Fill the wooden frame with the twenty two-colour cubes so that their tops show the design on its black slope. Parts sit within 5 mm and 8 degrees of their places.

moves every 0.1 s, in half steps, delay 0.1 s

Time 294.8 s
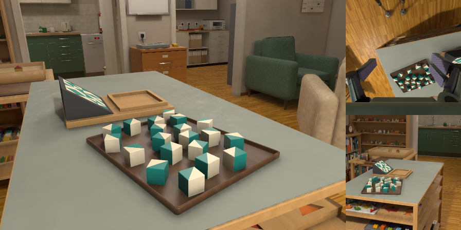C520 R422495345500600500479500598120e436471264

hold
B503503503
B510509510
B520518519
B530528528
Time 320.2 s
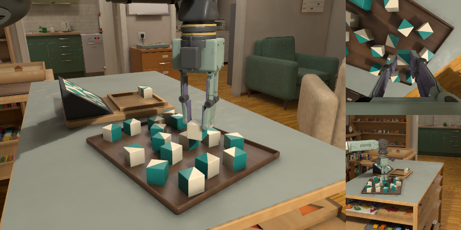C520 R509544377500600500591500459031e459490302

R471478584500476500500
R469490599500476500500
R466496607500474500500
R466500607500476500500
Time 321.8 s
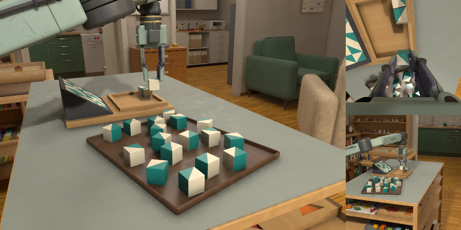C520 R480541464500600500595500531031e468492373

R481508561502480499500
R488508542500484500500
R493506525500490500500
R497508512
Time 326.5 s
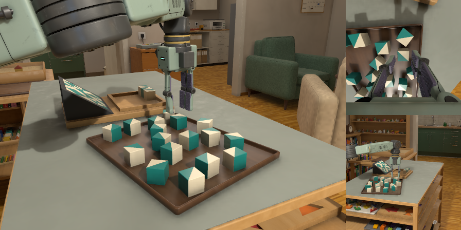C520 R501553416500600500582500558039e472498330

R500514500
R500528500
R500528500
R500516500
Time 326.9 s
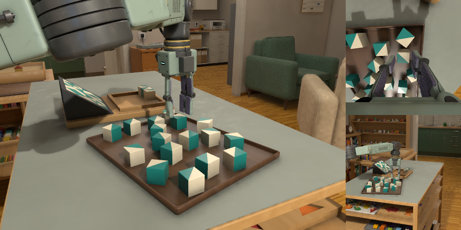C520 R501557416500600500582500558039e473500330

hold
R500502500
R500500500500500500490
R500500500
hold
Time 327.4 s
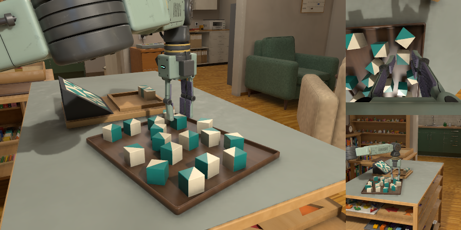C520 R501557416500600500582500558036e473500330

hold
R500500500500500500496
hold
hold
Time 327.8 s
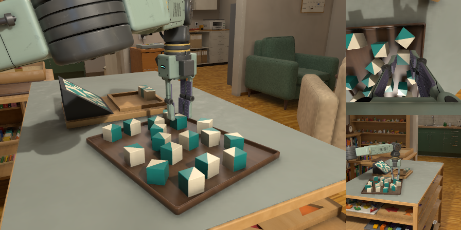C520 R501557416500600500582500558031e473500330

R500484500
R500466500
R500450500
R499446503
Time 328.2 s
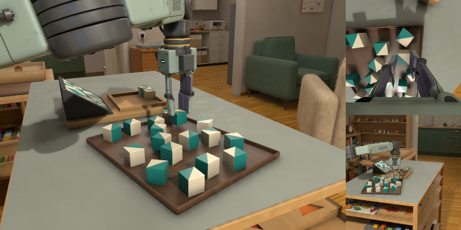C520 R501550416500600500582500558031e472498330

R493448518500502500500
R485454537500506500500
R475466559498508501500
R469478574500510500500
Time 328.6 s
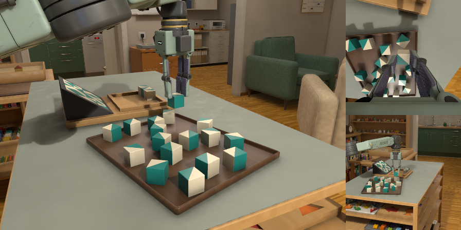C520 R497542425500600500584500554031e472493337

R465490589500510500500
R461498596500510500500
R461500596500508500500
R459500596502508499500
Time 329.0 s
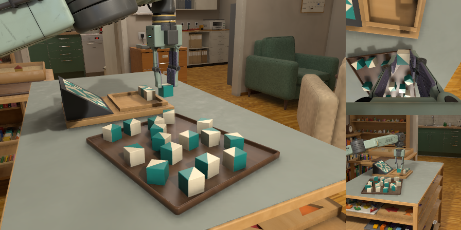C520 R490541442499600499587501549031e471492355

R464500588502510499500
R466500582502510499500
R471504569502508499500
R476508556502508499500
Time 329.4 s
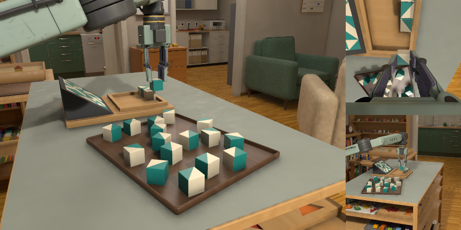C520 R483541459500600500590500543031e468492370

R485510537
R493508523502504499500
R496508511
R500510504
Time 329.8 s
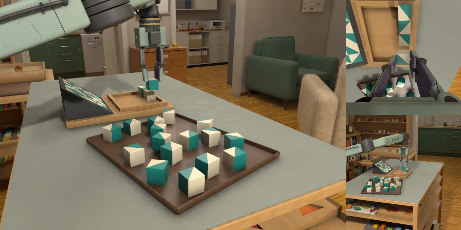C520 R481543464500600500591500540031e467493375

R500508500
R500506500
hold
R500502500
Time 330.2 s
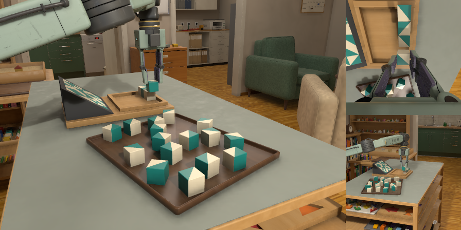C520 R481544464500600501591500540031e467494375

hold
hold
R500512500
R500522500
R500526504
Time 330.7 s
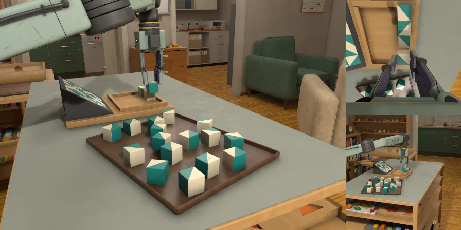C520 R481547464500600500591500541031e468495375

R497522508
R497520508
R500518504
R503512501
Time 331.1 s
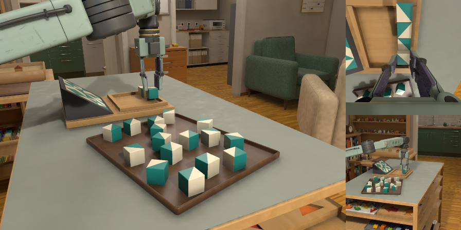C520 R481551466500600500591500541031e468497376

R503508501
R503510501
R500514500500500500510
R500512500500500500508
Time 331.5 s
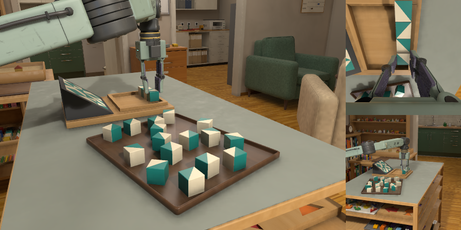C520 R481553466500600500591500541031e468498376

hold
hold
hold
hold
R500478500
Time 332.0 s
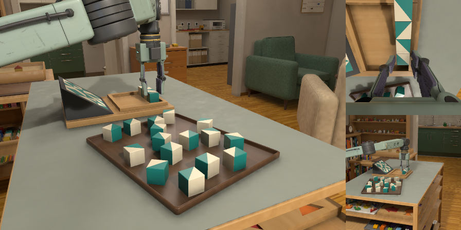C520 R481554466500600500591500541039e469498376

R501458497
R507458482
R518472462498498501500
R529486437
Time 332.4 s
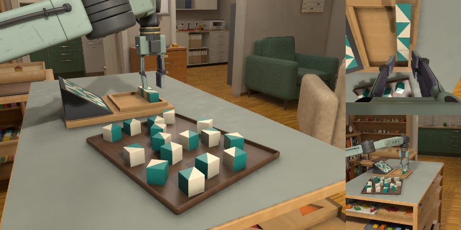C520 R483547462500600500591500541039e469495373

R536492421500498500500
R541496408500496500500
R544498400
R542500401
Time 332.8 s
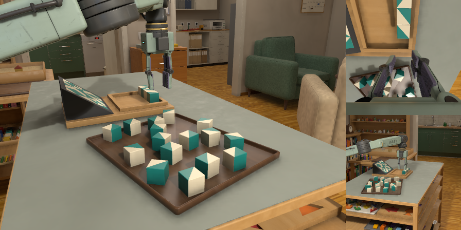C520 R491546444500600500590500543039e472494356

R545500398498498501500
R545500402500496500500
R546500399
R544500400498498501500
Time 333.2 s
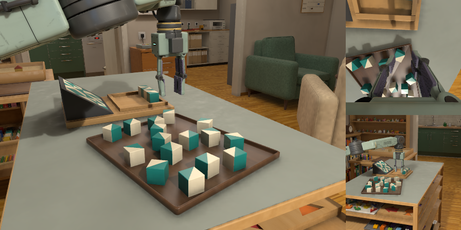C520 R500546424501600501590499544039e472494337

R544500400498498501500
R544500400498496501500
R546500399
R545500402500498500500
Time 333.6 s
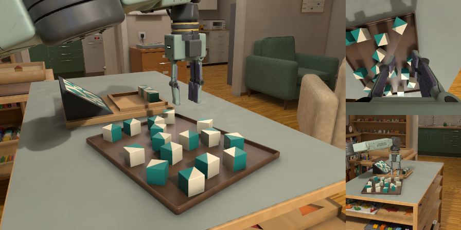C520 R509546403500600500589500546039e469495322

R545502402500498500500
R544500400
R544502400498498501500
R542514406498496501500
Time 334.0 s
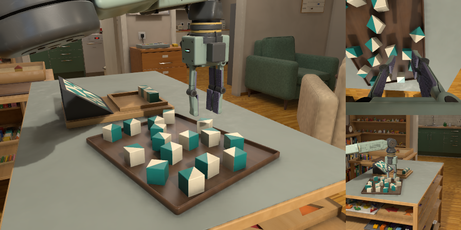C520 R517546385500600501588500547039e465496310

R539528413
R533532427500498500500
R526526441
R517518460499498498500
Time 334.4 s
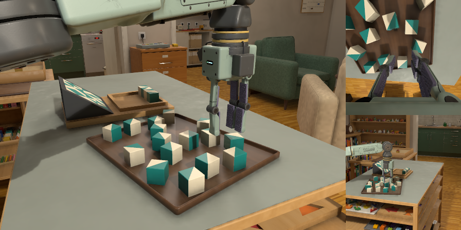C520 R525551367500600501587500549039e463500302

R511510476
R504506489
hold
R500500500
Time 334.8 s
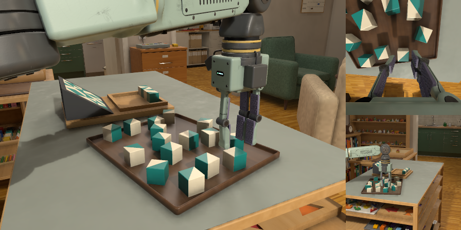C520 R526553364500600500587500550039e462501301

hold
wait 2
R500514500
R500526500500498500500
R500528500
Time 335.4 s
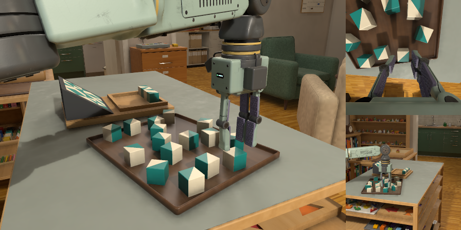C520 R526556364500600500586500550039e462502300

R500516500
hold
R500502500
R500500500500500500490
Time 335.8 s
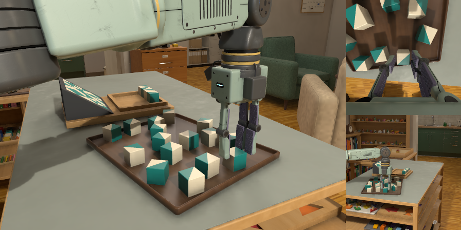C520 R526557364500600500586500550040e462503300

hold
hold
hold
R500500500500500500496
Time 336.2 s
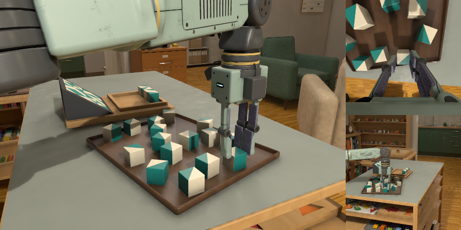C520 R526557364500600500586500550032e462503300

hold
hold
R501484502
R501466502
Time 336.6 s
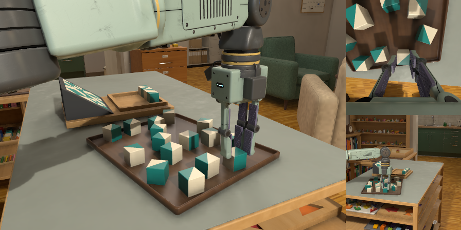C520 R527557364500600500586500550031e462503300

R500450500
R499444503
R491448519
R482456538501502502500
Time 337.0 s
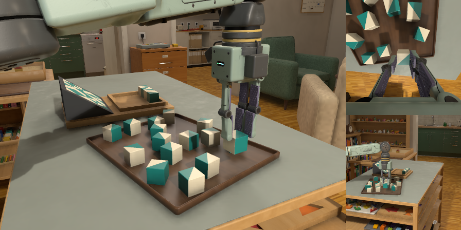C520 R525545366500600500586500550031e462498302

R472468562
R463478581500504500500
R458490594
R455496598500504500500
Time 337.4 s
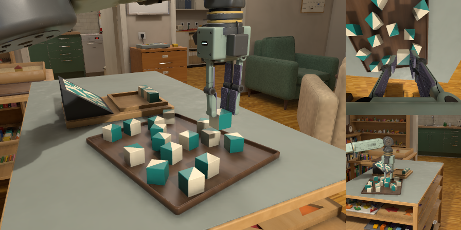C520 R518541383500600500588500548031e465494310

R454500601
R453500603500504500500
R454500601
R454500601500504500500
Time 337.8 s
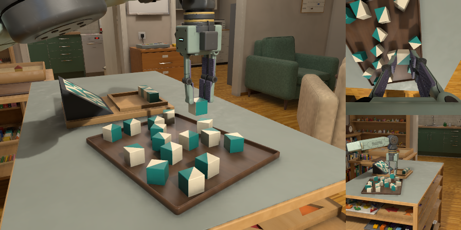C520 R510541401500600499589500546031e469492322

R453500603
R454500601503502501500
R454500601503502501500
R456500600502504499500
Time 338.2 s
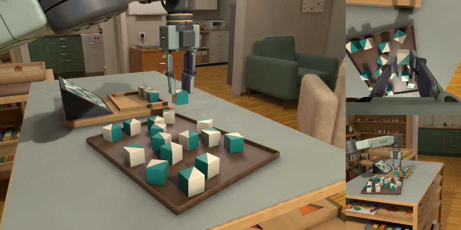C520 R499541425499600500590501544031e471491337

R455500602
R454500601500504500500
R455500598
R460500589502504499500
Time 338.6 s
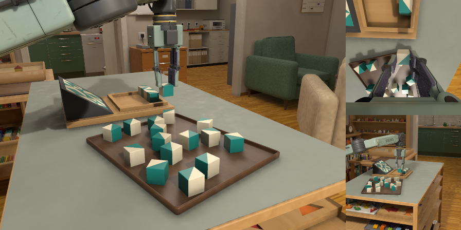C520 R491541443499600499591501542031e471491356

R467504573
R473508558502502499500
R482510538
R489508524
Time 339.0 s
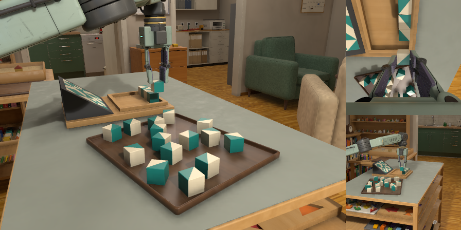C520 R485542455500600500591500541031e469492367

R495508513
R500508504
R500508500
R499506498
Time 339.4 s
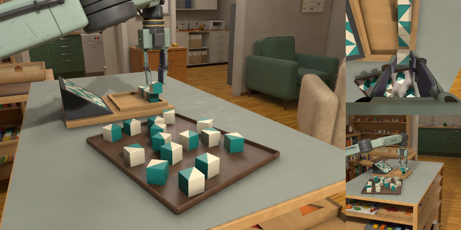C520 R484544457500600500591500541031e469493368

hold
hold
hold
R500512500
R500522500
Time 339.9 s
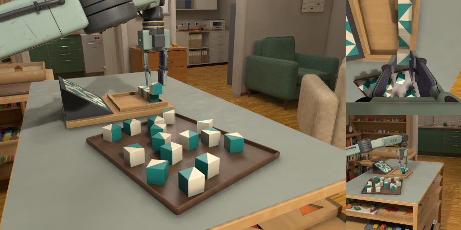C520 R484545457500600500591500541031e470493368

R500528504
R500524509
R499520507
R500516504
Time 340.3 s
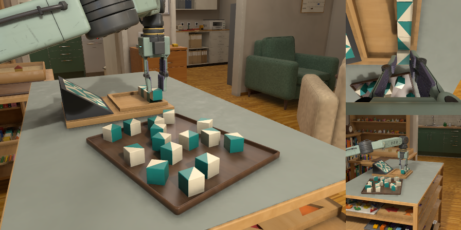C520 R484550458500600500591500541031e470496369

R501512502
R501508502
R501510502
R500514500500502500510
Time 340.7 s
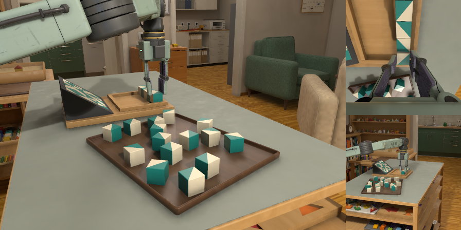C520 R484552458500600500591500541031e470497369

R500512500500502500508
hold
hold
hold
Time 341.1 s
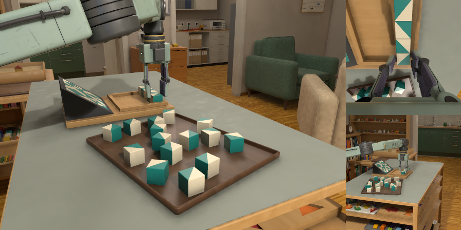C520 R484554458500600500592500540039e471497369

hold
R500478500
R503458497500498500500
R511456484500490500500
R521472467500482500500
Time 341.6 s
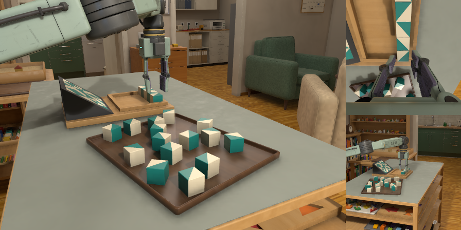C520 R485548457500600500590500543039e470495368

R533486446500474500500
R543492433500472500500
R550496424500470500500
R552500419500470500500
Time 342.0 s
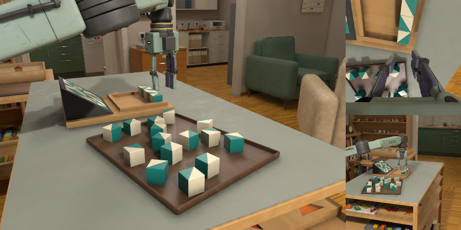C520 R495546442500600501579500561039e472494357

R554500413498470501500
R554500413498470501500
R553504416498470501500
R554508418500472500500
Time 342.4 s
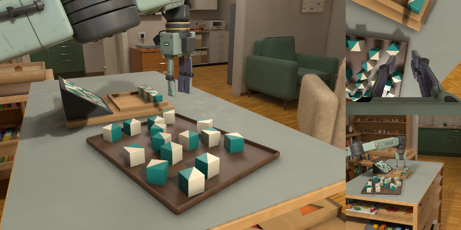C520 R504546427500600500566500575039e473496343

R553516420500472500500
R549526426500470500500
R538528442500472500500
R531524452499476498500
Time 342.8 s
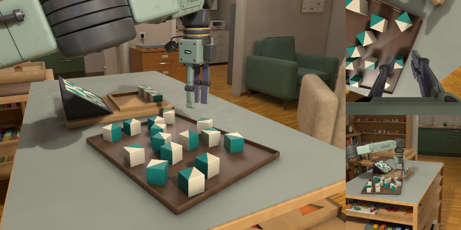C520 R515551411499600501547500588039e473500332

R522516466499482498500
R513510479498488501500
R507506491
hold
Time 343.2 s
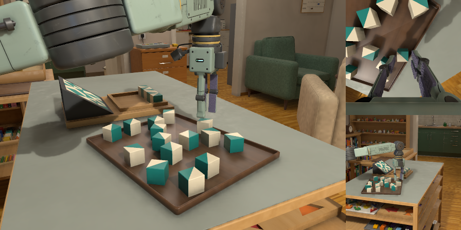C520 R517553407499600500541500591039e473502329

hold
hold
R500514500
R500526500
R500526500
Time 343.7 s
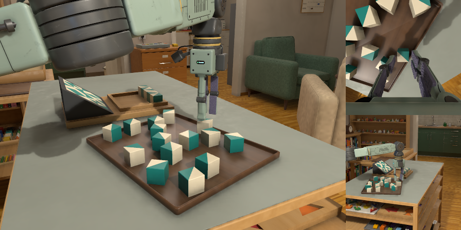C520 R517556407499600500541500591039e473503329

R500516500
hold
hold
hold
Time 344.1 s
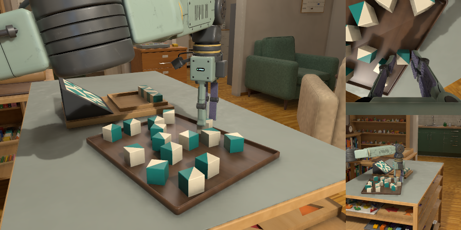C520 R517557407499600500541500591040e473504329

R498500501502500499490
hold
hold
hold
R500500500498500501496
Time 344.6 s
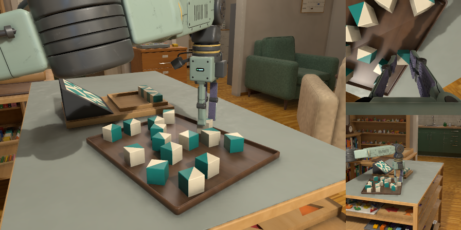C520 R517557407500600501541500591032e473504328

hold
hold
hold
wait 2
R500484500
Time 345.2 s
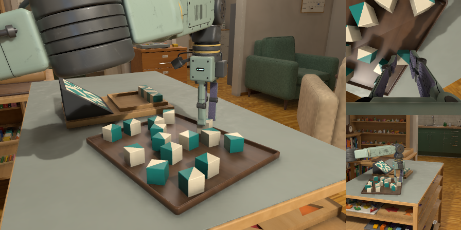C520 R517557407499600500541500591031e473504328

R500466500
R500450500
R499446503499498498500
R490448517500492500500
